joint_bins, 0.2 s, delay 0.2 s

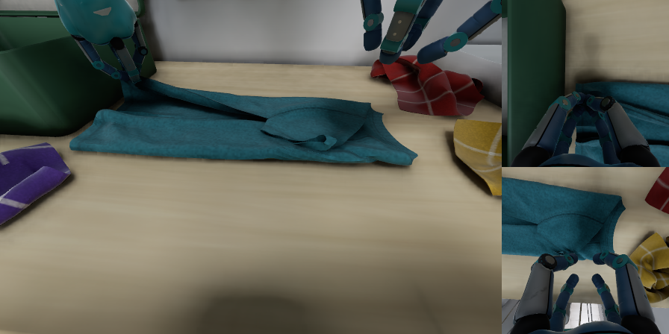R joints 118 63 -106 134 -80 64 50, 342 -184 930, 8 -2 -100, -79 -61 -6, 34, tips 0 -24 123, 24 0 123, 0 23 123, -24 0 123. L joints 84 45 -81 103 -118 81 21, 532 153 860, 42 10 -90, 49 -86 13, 1, tips 0 5 123, 8 0 124, 0 -9 123, -11 0 123. Torso joints 374. Base. Head -8 45. Camera 158 -11 967, 70 -10 -71, -14 -99 0

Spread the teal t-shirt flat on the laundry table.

128 128 128 128 128 128 128 69 128 128 128 128 128 128 128 128 128 128 128 128 125 131 121 144 108 131 139 0 128 128 128 128 128 128 128 128 128 128 128 128 128 128 128 128 128 128
